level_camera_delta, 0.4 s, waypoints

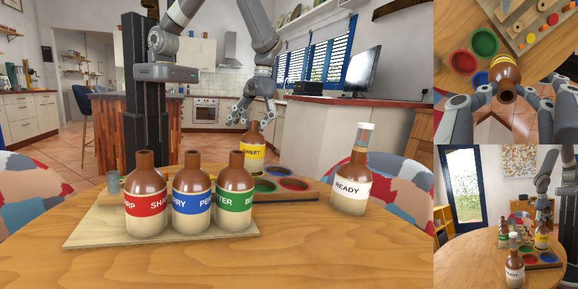R 149 125 772, -4 100 3, -84 -5 54, 28, tips 0 -26 175, 30 94 177, 0 25 178, -30 94 177. Camera 348, 1 26 97, 100 -5 0

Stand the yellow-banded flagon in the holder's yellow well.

R499518502501500500485t500539479i500500500m500442461r500500500
